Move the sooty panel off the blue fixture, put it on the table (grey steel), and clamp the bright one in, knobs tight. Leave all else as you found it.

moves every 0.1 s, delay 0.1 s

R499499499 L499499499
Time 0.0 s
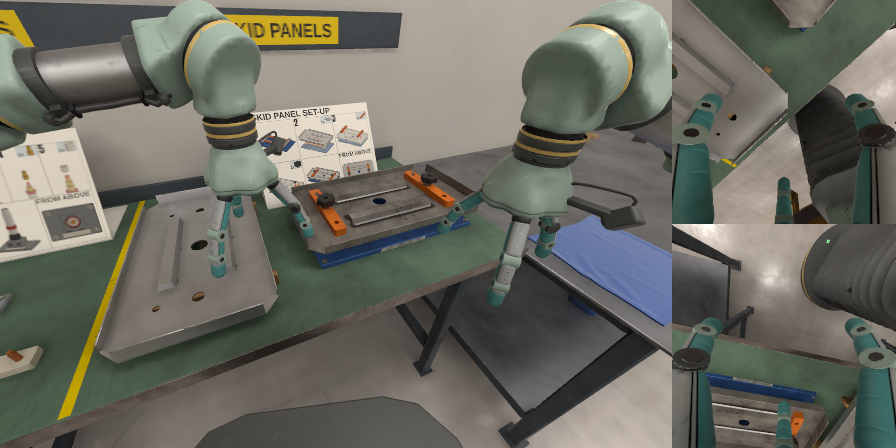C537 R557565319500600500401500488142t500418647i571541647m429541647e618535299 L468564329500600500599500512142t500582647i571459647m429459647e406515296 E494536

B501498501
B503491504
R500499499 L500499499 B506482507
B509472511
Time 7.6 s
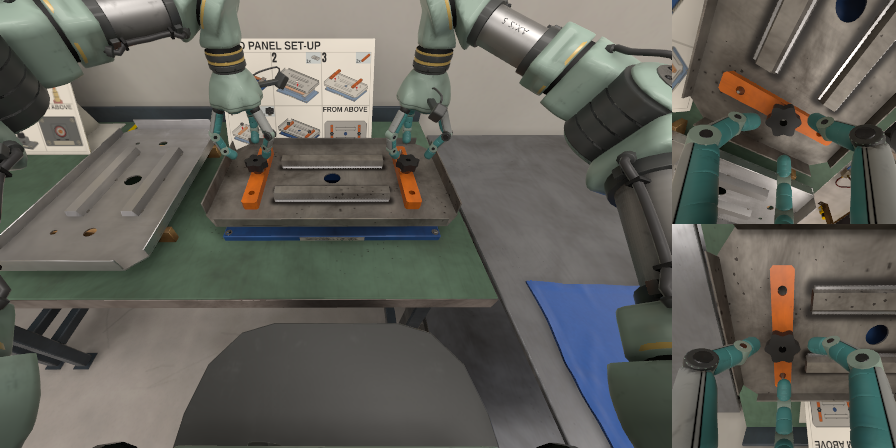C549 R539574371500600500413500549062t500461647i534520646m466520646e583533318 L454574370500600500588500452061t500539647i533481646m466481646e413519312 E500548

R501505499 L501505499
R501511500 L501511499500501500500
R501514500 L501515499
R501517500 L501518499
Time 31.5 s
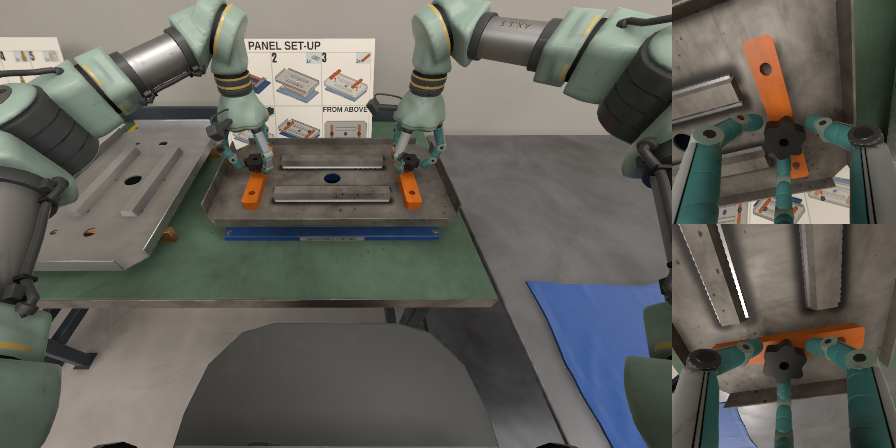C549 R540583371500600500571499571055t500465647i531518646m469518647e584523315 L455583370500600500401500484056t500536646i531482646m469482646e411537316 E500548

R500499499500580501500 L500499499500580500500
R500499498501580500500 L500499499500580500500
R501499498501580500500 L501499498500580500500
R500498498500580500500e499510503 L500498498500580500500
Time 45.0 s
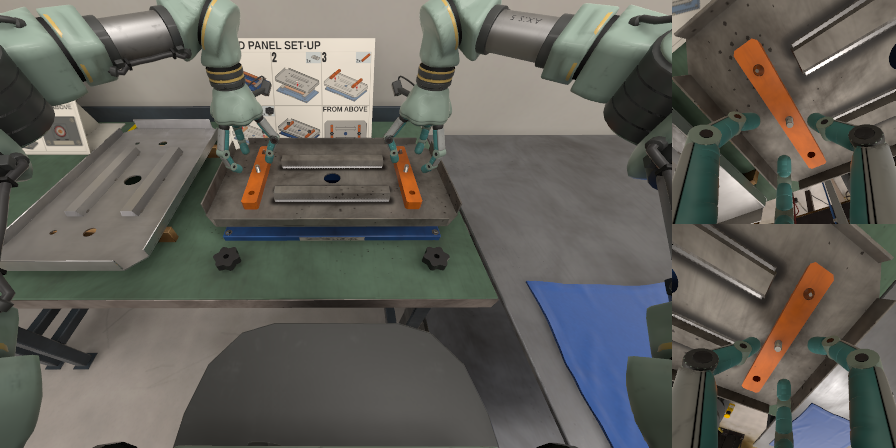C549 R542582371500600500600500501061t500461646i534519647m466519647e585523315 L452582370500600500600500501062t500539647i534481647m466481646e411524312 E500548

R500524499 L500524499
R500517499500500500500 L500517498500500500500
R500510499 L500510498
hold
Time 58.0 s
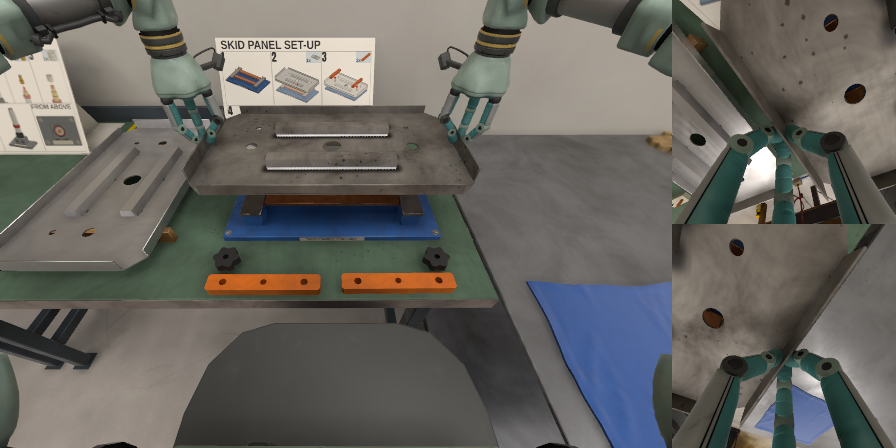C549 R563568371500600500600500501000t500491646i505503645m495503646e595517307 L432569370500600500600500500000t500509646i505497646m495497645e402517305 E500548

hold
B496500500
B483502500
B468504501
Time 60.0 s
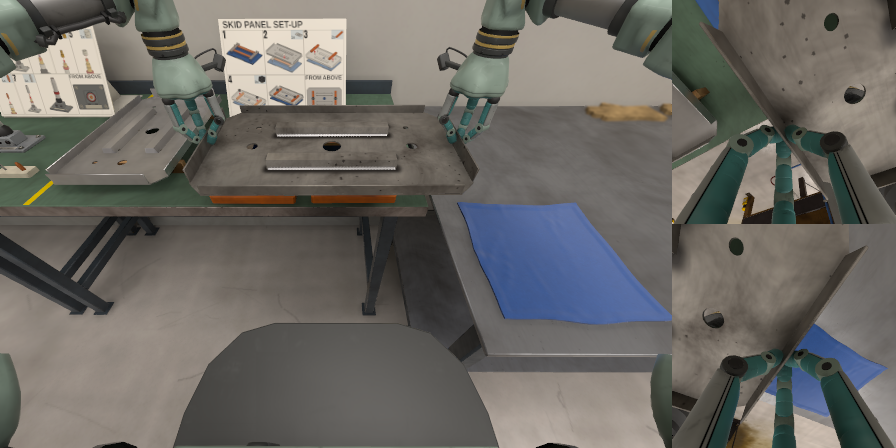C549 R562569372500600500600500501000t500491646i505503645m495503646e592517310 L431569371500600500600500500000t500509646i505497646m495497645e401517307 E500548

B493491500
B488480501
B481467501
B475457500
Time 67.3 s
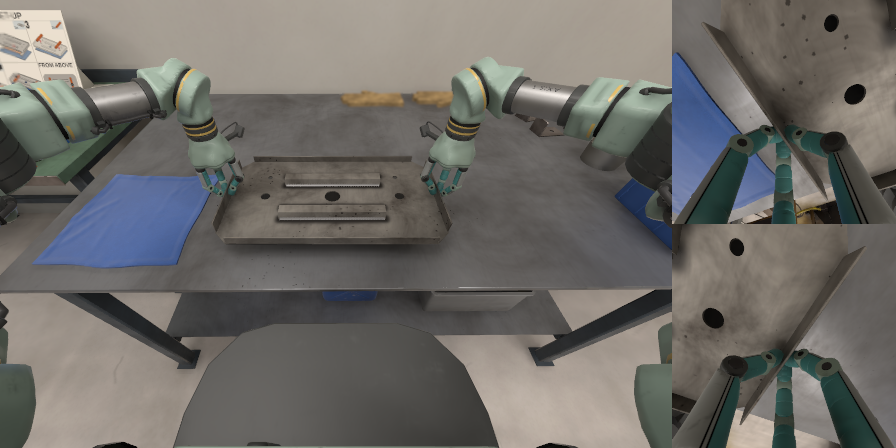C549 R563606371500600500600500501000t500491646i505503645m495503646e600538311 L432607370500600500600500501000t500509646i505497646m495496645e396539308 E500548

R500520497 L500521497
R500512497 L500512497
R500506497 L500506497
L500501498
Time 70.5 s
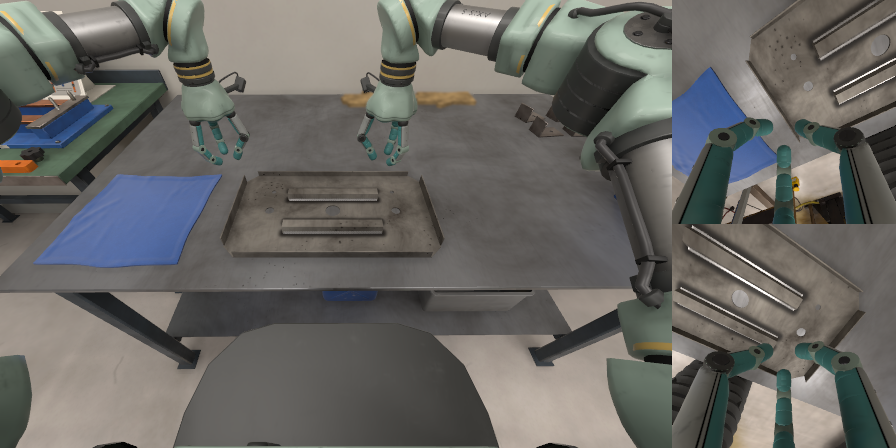C549 R524578372500600500600500500030t500477647i520511647m480511647e570522319 L439578372500600500600500500030t500523647i520488647m480489647e405522309 E500548

hold
R496495499
hold
hold
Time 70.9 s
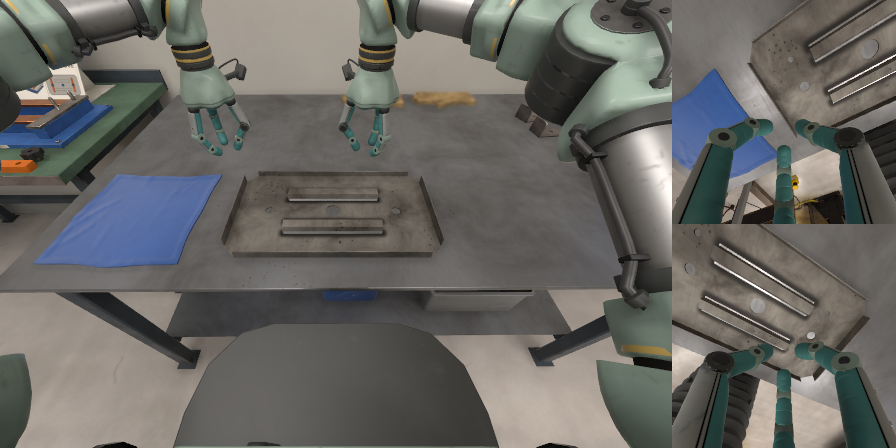C549 R516573372500600500600500500030t500477647i520511647m480511647e563519319 L440574373500600500600500500030t500523647i520488647m480489647e408520309 E500548

L501498498
hold
hold
R501500498 L501498498
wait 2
L501498498
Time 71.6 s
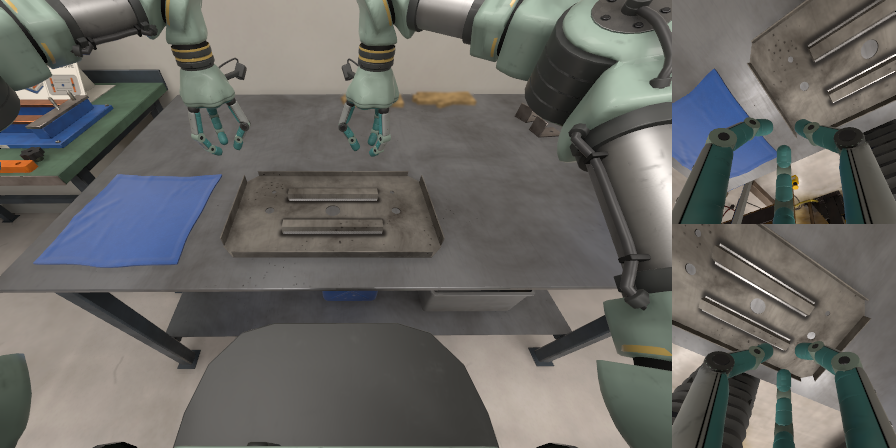C549 R516573372500600500600500500030t500477647i520511647m480511647e563519319 L440573372500600500600500500030t500523647i520488647m480489647e407519309 E500548

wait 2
B500501500
B500505500
R501499499 B500510500
B500516500
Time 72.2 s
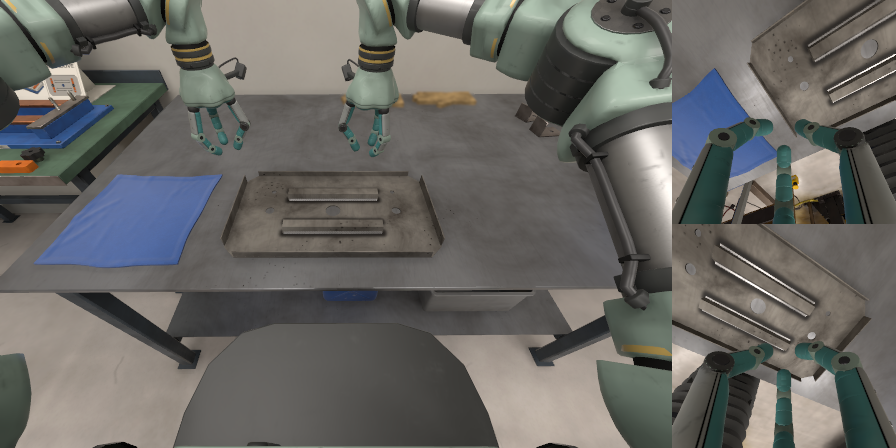C549 R516574372500600500600500500030t500477647i520511647m480511647e562519319 L440573372500600500600500500030t500523647i520488647m480489647e407519309 E500548

B500521500
R498499498 B499527501
B499532501
L499499498 B499537500
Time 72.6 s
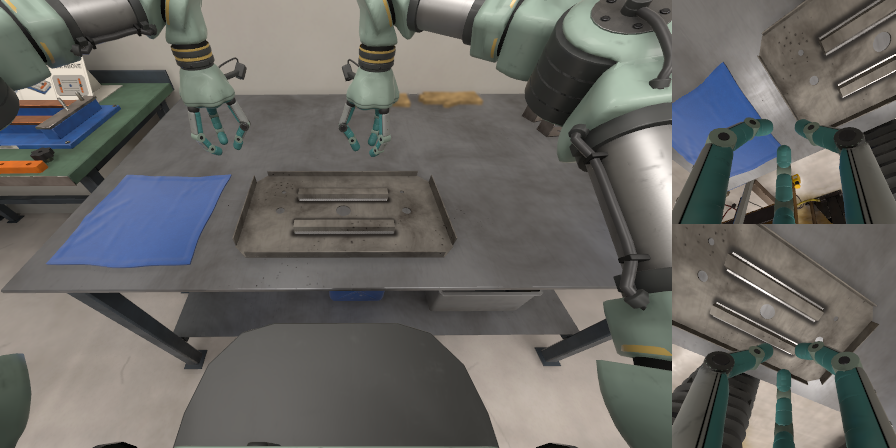C549 R516574372500600500600500500030t500477647i520511647m480511647e561519319 L440573372500600500600500500030t500523647i520488647m480489647e405519309 E500548

B500541500
B500546501
B499550501
B499554501
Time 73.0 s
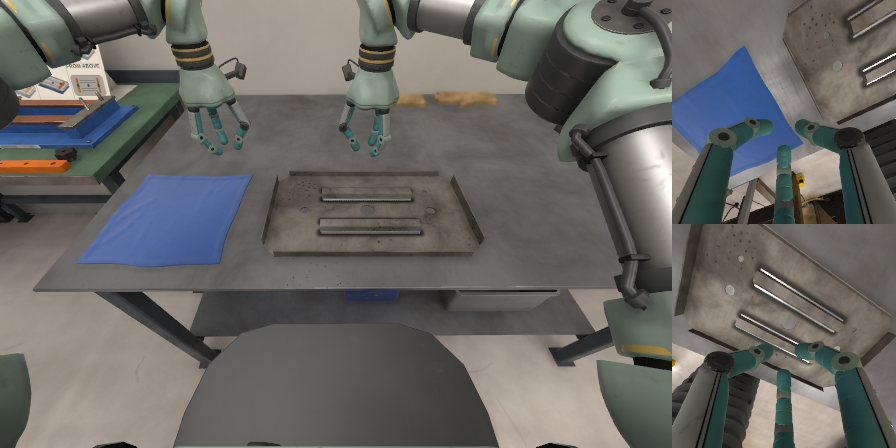C549 R516573372500600500600500500030t500477647i520511647m480511647e560519319 L440573372500600500600500500030t500523647i520488647m480489647e404519309 E500548

B499558501
B499561501
B499564501
B499567501
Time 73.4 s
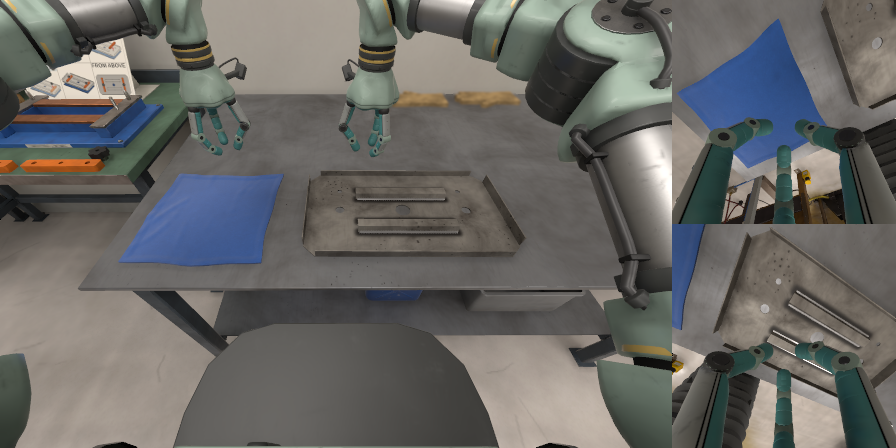C549 R516574372500600500600500500030t500477647i520511647m480511647e563519319 L440573372500600500600500500030t500523647i520488647m480489647e407519309 E500548

B499569501
B499571501
B499572501
B499573501
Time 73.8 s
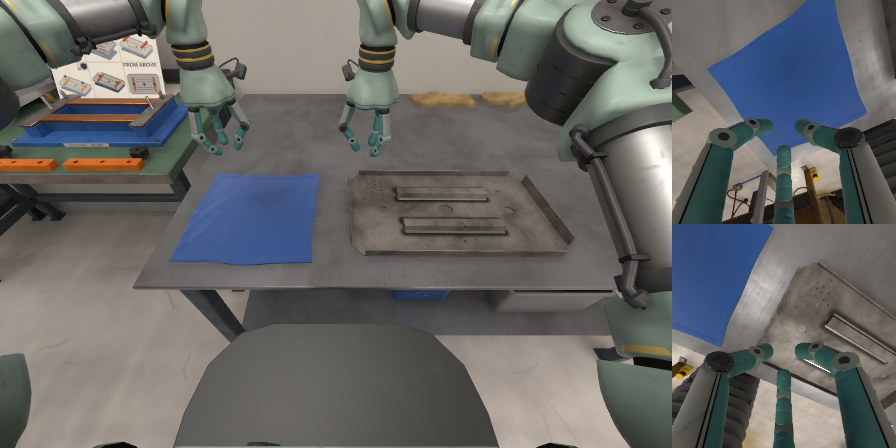C549 R516574372500600500600500500030t500477647i520511647m480511647e563519319 L440573372500600500600500500030t500523647i520488647m480489647e407519309 E500548

B499574501
B499574501
B499574501
B499573501
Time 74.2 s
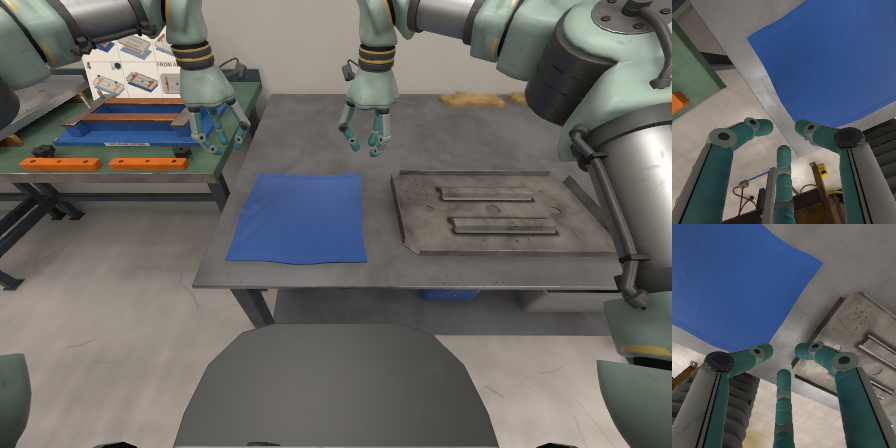C549 R516574372500600500600500500030t500477647i520511647m480511647e563519319 L440573372500600500600500500030t500523647i520488647m480489647e407519309 E500548

B499572501
B499570501
B499569501
B499566501
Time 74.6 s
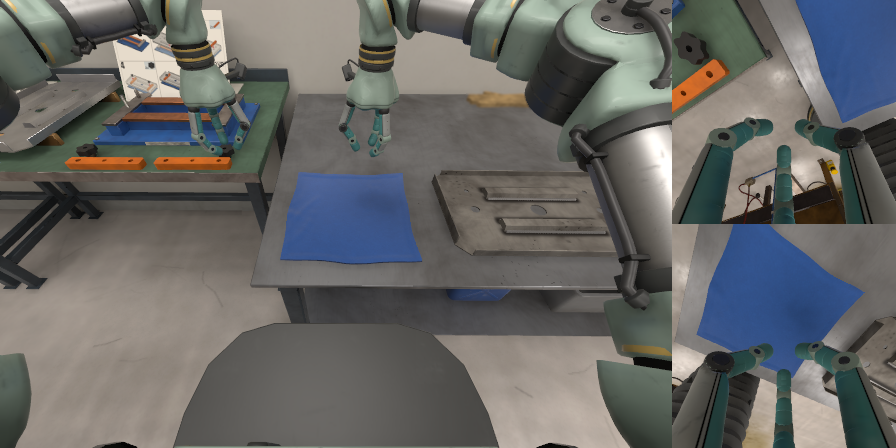C549 R516574372500600500600500500030t500477647i520511647m480511647e563519319 L440573372500600500600500500030t500523647i520488647m480489647e408519309 E500548

B499564501
B499561501
B499557501
B499553501
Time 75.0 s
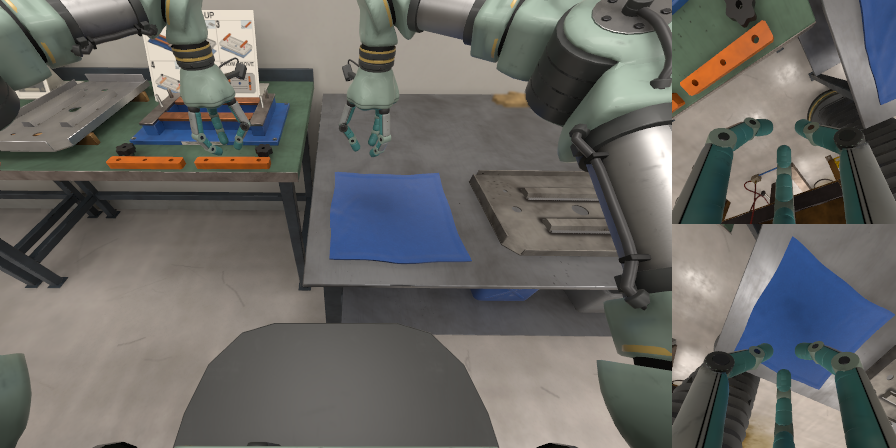C549 R516574372500600500600500500030t500477647i520511647m480511647e563519319 L441573372500600500600500500030t500523647i520488647m480489647e408519309 E500548

B499550501
B499546501
B500541501
B500536501
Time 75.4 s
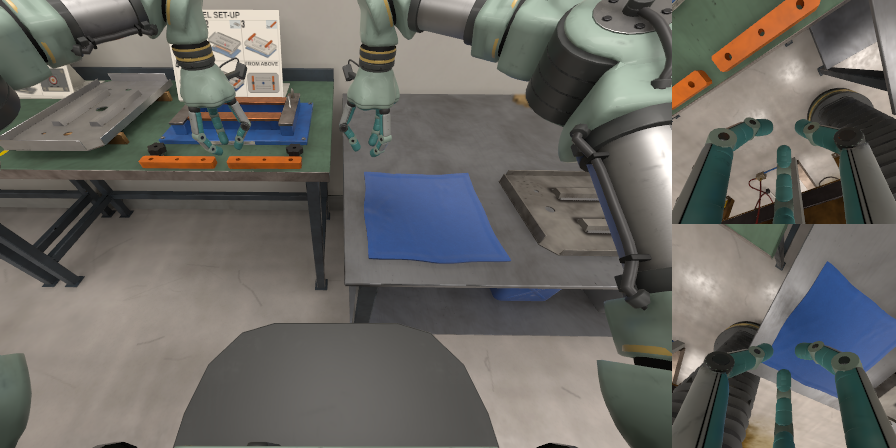C549 R517574372500600500600500500030t500477647i520511647m480511647e564519319 L441573372500600500600500500030t500523647i520488647m480489647e408519309 E500548

B500531500
B499526500
B499520500
B500515500
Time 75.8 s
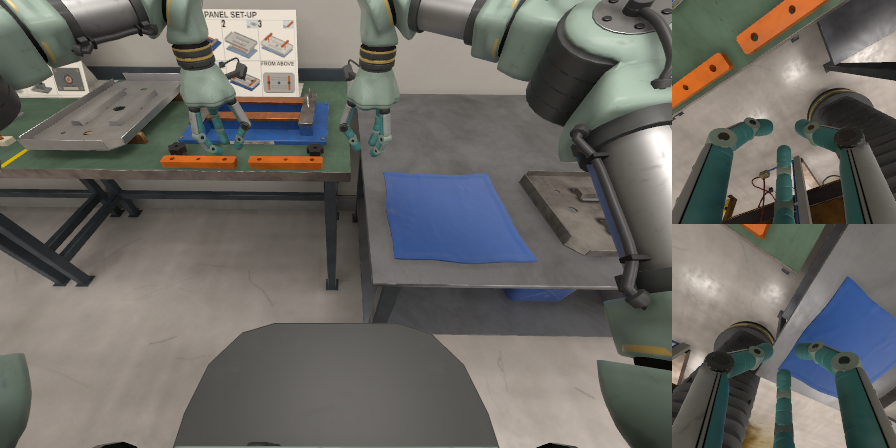C549 R517574372500600500600500500030t500477647i520511647m480511647e564519319 L441573372500600500600500500030t500523647i520488647m480489647e408519309 E500548

B500510500
hold
B501503500
B504506500
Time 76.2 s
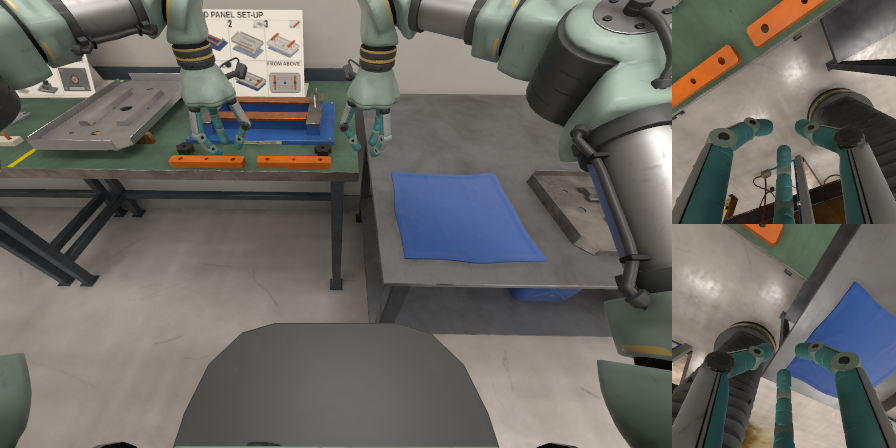C549 R517574372500600500600500500030t500477647i520511647m480511647e564519319 L441573372500600500600500500030t500523647i520488647m480489647e408519309 E500548

B507512500
B511517500
B514523500
B517528499
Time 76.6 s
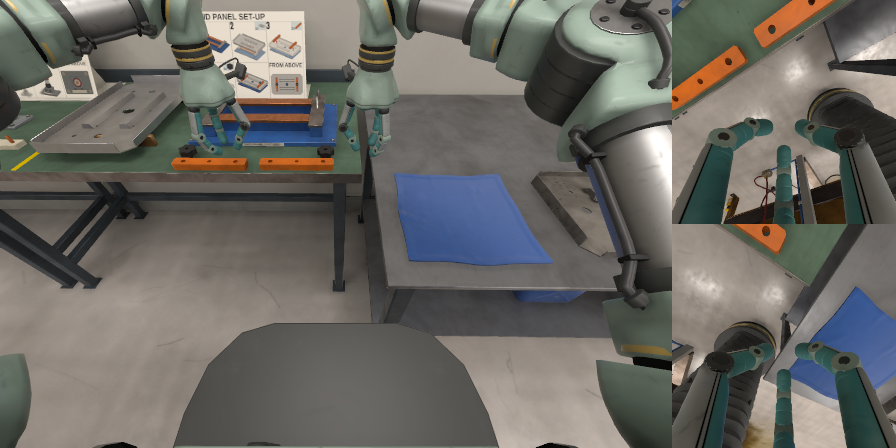C549 R516573372499600500600501500030t500477647i520511647m480511647e560520320 L440573373500600500600500500030t500523647i520488647m480489647e405519311 E500548

B519533499
B522537499
B524542500
B527546500
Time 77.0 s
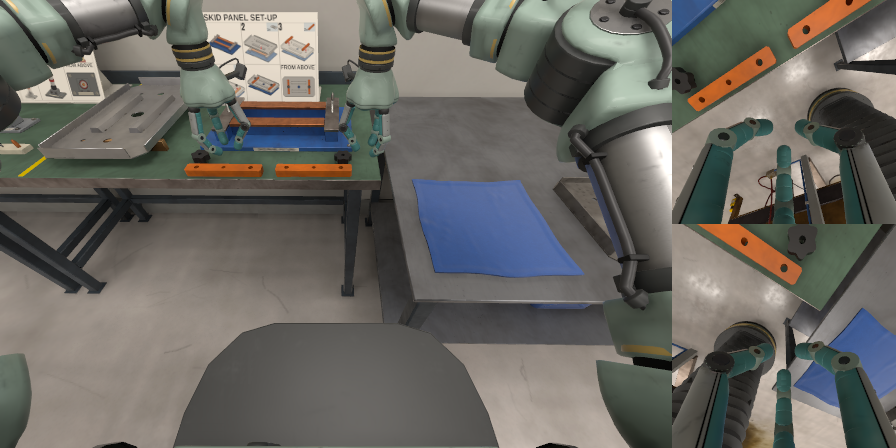C549 R516574372500600500600500500030t500477647i520511647m480511647e562520319 L440573372500600500600500500030t500523647i520488647m480489647e407519310 E500548

B529549499
B531553499
B533556499
B535559499
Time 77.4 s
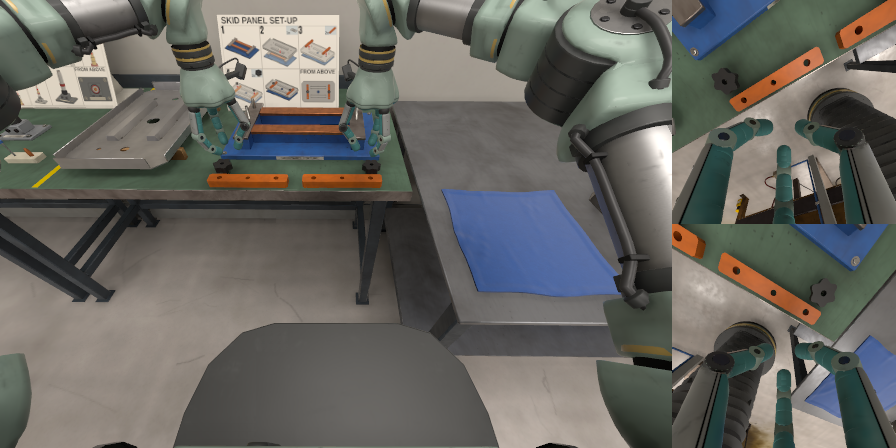C549 R516574372500600500600500500030t500477647i520511647m480511647e562520319 L440573372500600500600500500030t500523647i520488647m480489647e407519310 E500548

B536561499
B537563499
B537564499
B538565499
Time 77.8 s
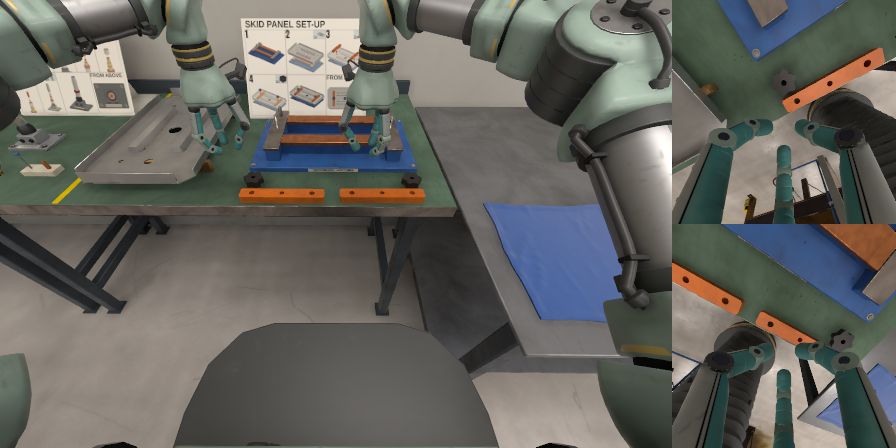C549 R516574372500600500600500500030t500477647i520511647m480511647e563519319 L440573372500600500600500500030t500523647i520488647m480489647e407519309 E500548

B539566499
B539566499
B538565499
B538564499
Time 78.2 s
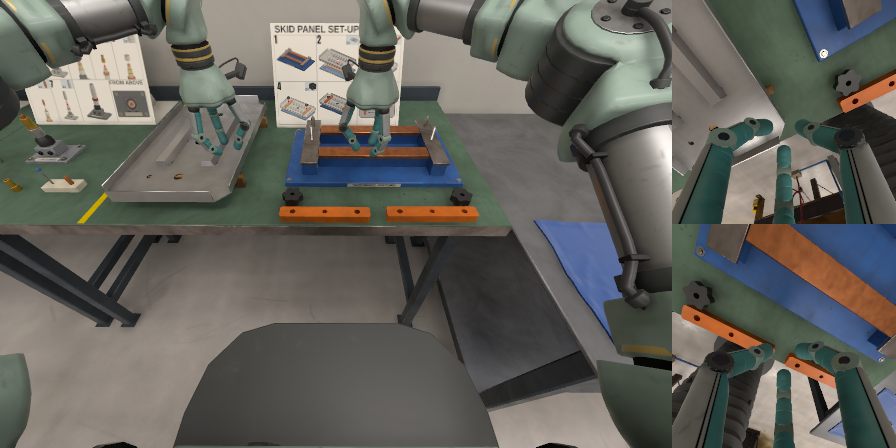C549 R516573372500600500600500500030t500477647i520511647m480511647e559519321 L440573372500600500600500500030t500523647i520488647m480489647e404519311 E500548

B537564499
B536562499
B535560499
B534557500
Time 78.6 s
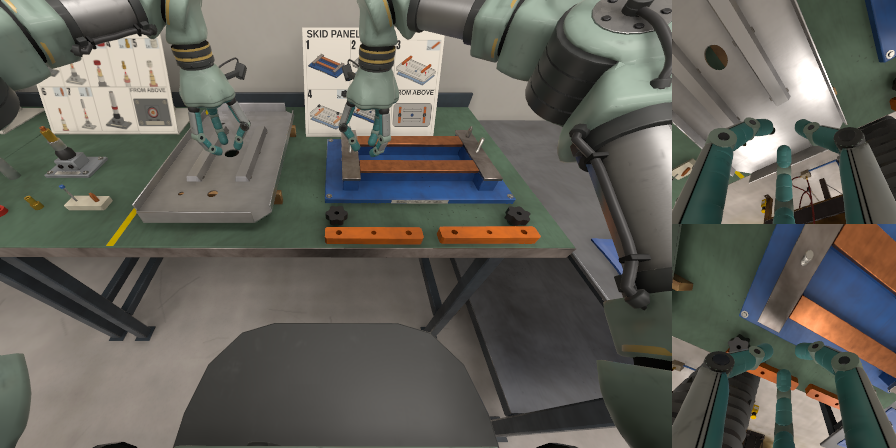C549 R516574372500600500600500500030t500477647i520511647m480511647e563519319 L440573372500600500600500500030t500523647i520488647m480489647e408519309 E500548

B532554499
B530550499
B528547499
B525543500
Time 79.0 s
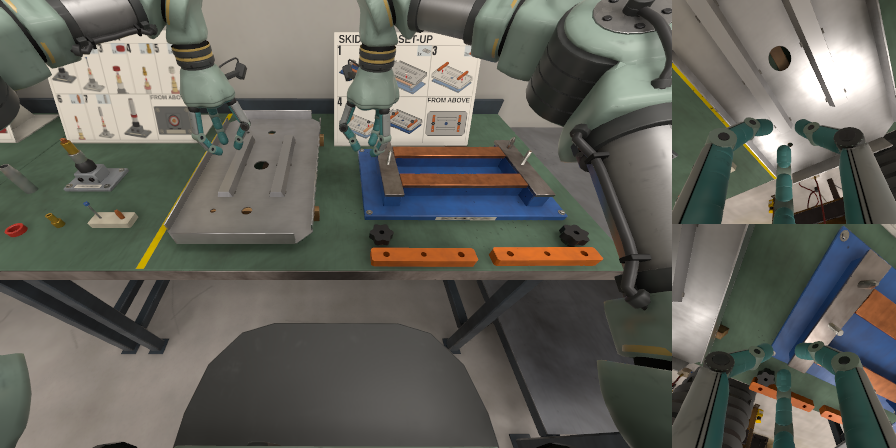C549 R517574372500600500600500500030t500477647i520511647m480511647e564519318 L441573372500600500600500500030t500523647i520488647m480489647e408519309 E500548

B523539500
B520535500
B517530499
B514525499
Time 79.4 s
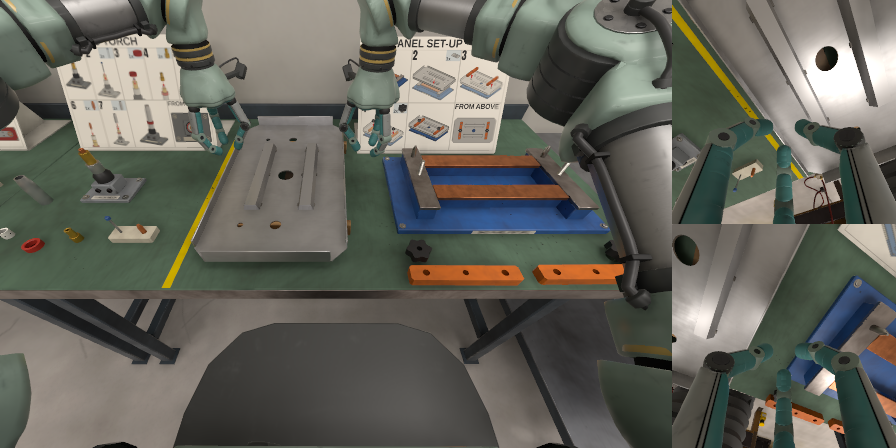C549 R517574372500600500600500500030t500477647i520511647m480511647e562519319 L441573372500600500600500500030t500523647i520488647m480489647e406519310 E500548

B512519500
B509514500
B505509500
hold
